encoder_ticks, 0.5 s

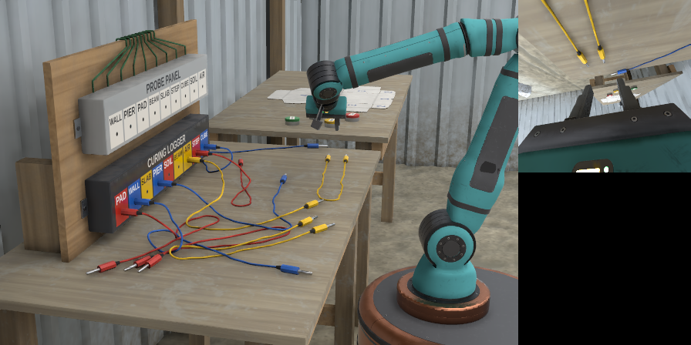R joints 4 -23 130 -44 81 106, 382 -177 126, -12 -68 -72, 99 -17 0, 44. Camera 594 1914 637, -1 -95 -30, -100 1 -1
2095,1787,3528,1545,2975,3256,44

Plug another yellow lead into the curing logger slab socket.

2180,1828,3618,1506,2840,3305,32
